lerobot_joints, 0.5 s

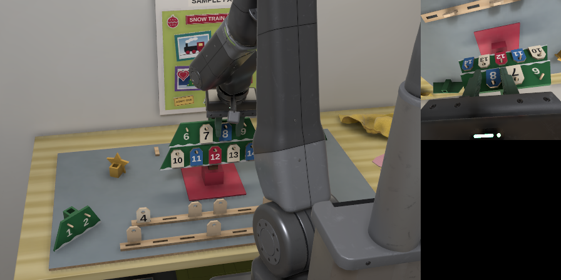R joints -13 24 110 -13 29 -150, 503 13 192, 32 -4 -95, 10 99 -1, 36. Torso joints 504. Base. Camera -545 274 838, 83 -17 -53, -19 -98 1
{"j1.pos": -13.2, "j2.pos": 24.1, "j3.pos": 109.6, "j4.pos": -13.4, "j5.pos": 29.0, "j6.pos": -150.1, "grip.pos": 32, "t1.pos": 504.2, "forward.pos": 0.0, "left.pos": 0.0, "turn_left.pos": 0.0}

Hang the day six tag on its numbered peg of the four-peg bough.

{"j1.pos": -19.9, "j2.pos": 25.6, "j3.pos": 112.6, "j4.pos": -25.2, "j5.pos": 38.5, "j6.pos": -91.4, "grip.pos": 38, "t1.pos": 504.2, "forward.pos": 0.0, "left.pos": 0.0, "turn_left.pos": 0.0}
